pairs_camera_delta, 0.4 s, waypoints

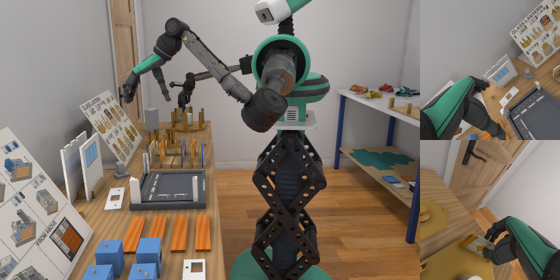R -163 -185 2018, -2 93 36, -37 -34 87, 17, tips 15 31 125, 24 63 125, 6 63 125, -10 40 65, -21 39 59. L -186 -128 1025, 3 96 29, 100 0 -10, 96, tips 15 12 123, 21 -106 124, 4 -106 125, -13 -107 122, -28 -104 102. Base. Camera 513, -2 -96 -30

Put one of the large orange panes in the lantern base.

R: position x=-2 y=-67 z=-30 rotation rx=+0.0 ry=-0.7 rz=-0.1 grip=-1 thumb thumb_x=+0 thumb_y=+0 thumb_z=+0 index index_x=+0 index_y=+0 index_z=+0 middle middle_x=+0 middle_y=+0 middle_z=+0 ring ring_x=+0 ring_y=+1 ring_z=+1 little little_x=+0 little_y=+0 little_z=+0 | base forward=+0 left=+0 turn_left=+0.0
